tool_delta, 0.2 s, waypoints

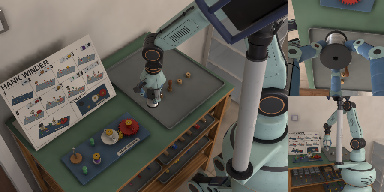R 36 1007 859, 1 100 1, -33 0 94, 35, tips 0 -26 147, 22 13 146, -22 13 146. Base. Camera 1162, 0 76 65, 100 0 0

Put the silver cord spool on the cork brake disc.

R564483500501502502486t500511496i487492494m513492494 B500500500
